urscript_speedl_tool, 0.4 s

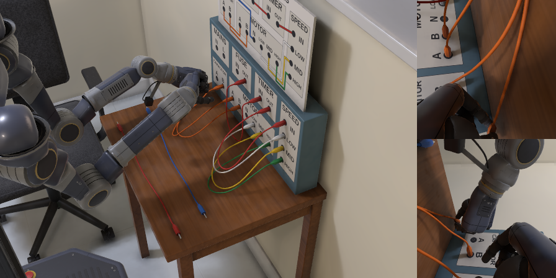R -38 1004 1259, 67 60 44, -41 -21 89, 11, tips 15 28 125, 16 65 125, 6 44 74, -10 40 66, -21 39 59. L -60 1099 1415, 37 65 67, -87 0 49, 0, tips 15 -36 124, 16 -58 126, 6 -44 67, -10 -40 59, -21 -41 54. Base. Camera 1120, -2 69 73, 100 3 0

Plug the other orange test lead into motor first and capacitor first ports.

speedl(in_tool([0.000, 0.000, 0.000, 0.00, 0.00, 0.00]), a=5) # right
rq_move(226) # right
set_thumb([0.000, 0.000, 0.000]) # right
set_index([0.000, 0.000, 0.000]) # right
set_middle([0.000, 0.000, 0.000]) # right
set_ring([0.000, 0.000, 0.000]) # right
set_little([0.000, 0.000, 0.000]) # right
speedl(in_tool([-0.012, -0.006, -0.036, 0.35, 0.04, 0.14]), a=5) # left
rq_move(254) # left
set_thumb([-0.002, 0.019, 0.007]) # left
set_index([-0.004, -0.019, 0.006]) # left
set_middle([0.000, -0.003, -0.002]) # left
set_ring([0.000, 0.000, 0.000]) # left
set_little([-0.003, -0.002, -0.005]) # left
set_base([0.000, 0.000, 0.000])
